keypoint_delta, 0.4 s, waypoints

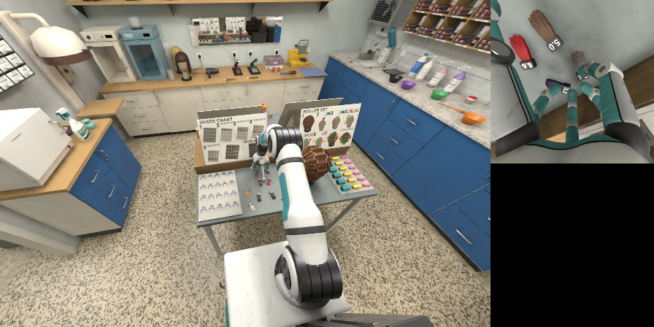R 101 858 717, 0 100 -1, -13 1 99, 93, tips 0 -119 127, 27 -9 147, 13 18 147, -13 18 147, -27 -9 147. Base. Head -11 48. Camera 906, 0 75 67, 100 0 0

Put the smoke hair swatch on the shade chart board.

R498522496499501505500500496t500500500i500500500m500500500r500500500l500500500 B500501500
